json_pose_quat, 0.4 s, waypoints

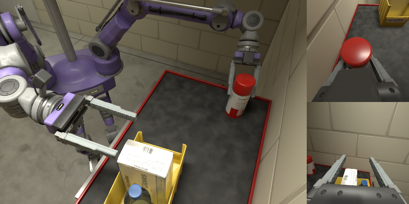R 708 125 337, 63 78 -9, 78 -63 0, 75. L 533 564 113, 61 -35 -71, -50 -87 0, 65. Camera 957 115 699, -63 19 -75, 32 95 -3
{"right": {"position": [0.708, 0.125, 0.337], "rotation": [0.291, -0.664, -0.319, -0.610], "gripper": 0.075}, "left": {"position": [0.533, 0.564, 0.113], "rotation": [0.099, 0.893, -0.238, 0.370], "gripper": 0.065}}

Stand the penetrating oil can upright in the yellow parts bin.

{"left": {"position": [0.533, 0.564, 0.133], "gripper": 0.052}}
